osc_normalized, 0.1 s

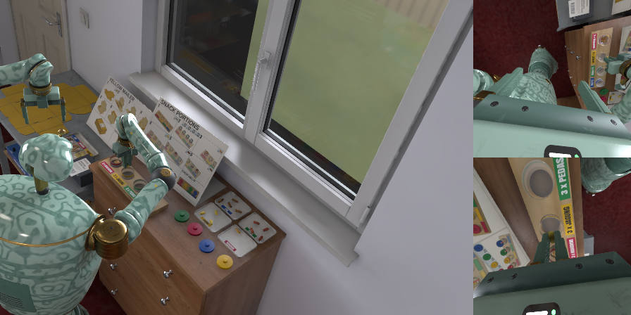R 541 -36 1045, -1 0 -100, -88 47 0, 11. L 339 175 1331, 0 0 -100, 61 -79 0, 110. Base. Camera -742 -743 2404, 74 15 -65, 32 -93 16

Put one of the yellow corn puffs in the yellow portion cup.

[-0.004, -0.017, -0.090, 0.000, 0.000, 0.000, 0.84, 0.000, 0.000, 0.000, 0.000, 0.000, 0.000, -1.00, 0.000, 0.000, 0.000]
